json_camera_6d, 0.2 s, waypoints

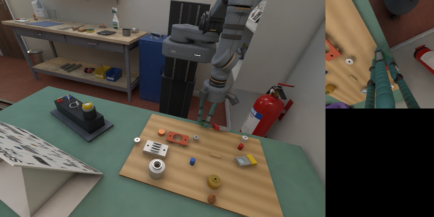R 199 62 724, -8 80 59, -1 -59 81, 34. Base. Camera 507, 8 -80 -60
{"arm": {"position": [0.199, 0.062, 0.724], "rotation": [-0.997, -0.060, -0.052, -0.006, -0.593, 0.805], "gripper": 0.034}, "base": [0.000, 0.000, 0.000]}

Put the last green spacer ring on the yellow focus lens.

{"arm": {"position": [0.177, 0.036, 0.703], "rotation": [-0.997, -0.060, -0.051, -0.005, -0.595, 0.803], "gripper": 0.029}, "base": [0.000, -0.001, 0.000]}
